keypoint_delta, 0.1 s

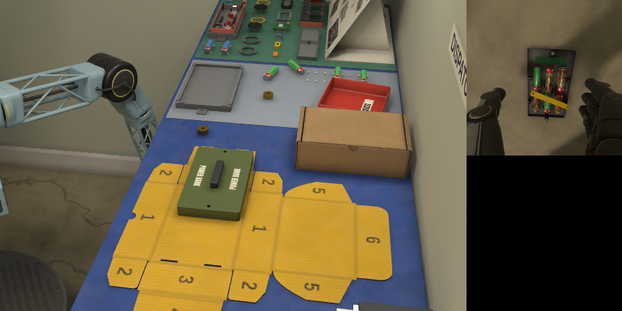R -232 1519 1667, 0 100 0, 82 0 57, 150, tips 0 -88 176, 30 86 178, 0 86 178, -30 86 178. Base. Camera 1610, 0 57 82, 100 0 0

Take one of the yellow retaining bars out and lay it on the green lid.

R510508497505501505494500497t500504500i500496500m500496500r500496500 B500500500
